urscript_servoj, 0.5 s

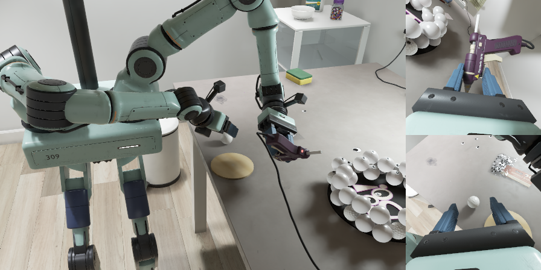R joints -22 81 55 95 126 -33 -40, 60 361 72, -49 55 -67, 74 67 1, 74. L joints 76 27 4 121 89 74 43, 245 465 93, 93 -23 -29, -6 -86 50, 43. Torso joints 288. Camera 953 92 635, -82 20 -53, 23 97 0
servoj([-0.3793, 1.4208, 0.9525, 1.6641, 2.1906, -0.5821, -0.6974]) # right
rq_move(54) # right
servoj([1.3327, 0.4754, 0.0684, 2.1086, 1.5458, 1.2846, 0.7436]) # left
rq_move(138) # left
set_torso([0.288])

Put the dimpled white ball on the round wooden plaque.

servoj([-0.3614, 1.4450, 0.9663, 1.6646, 2.1970, -0.5807, -0.7225]) # right
servoj([1.3335, 0.4762, 0.0688, 2.1087, 1.5460, 1.2879, 0.7423]) # left
rq_move(165) # left
